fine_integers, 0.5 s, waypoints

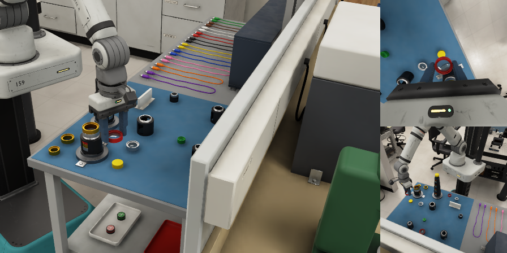R 623 -22 107, 1 0 -100, -7 -100 0, 44. Base. Camera 1400 -607 732, -56 64 -52, 72 69 6
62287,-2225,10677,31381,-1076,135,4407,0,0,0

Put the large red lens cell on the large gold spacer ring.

54029,-3227,13141,31380,-1075,48,3340,25,0,0
